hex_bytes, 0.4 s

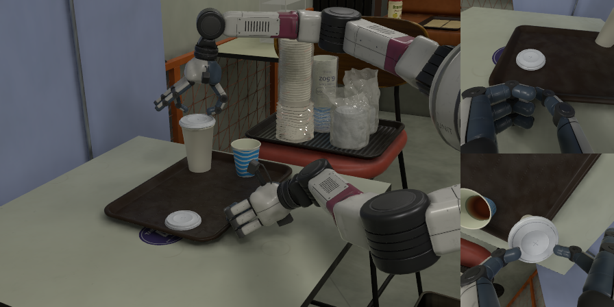R -101 488 1479, -19 98 -4, -96 -19 -18, 48, tips 0 -34 129, 23 103 129, 0 32 131, -23 103 129. L -12 616 1144, -74 53 42, 49 0 87, 0, tips 0 0 145, 23 -11 108, 0 -11 108, -23 -11 108. Camera 648, -1 38 93, 100 3 0

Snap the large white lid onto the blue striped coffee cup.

80A7F38969ED8028019E6800800800800800800800800800800800800800800800800800800FFF800800800800800800800800800800800800
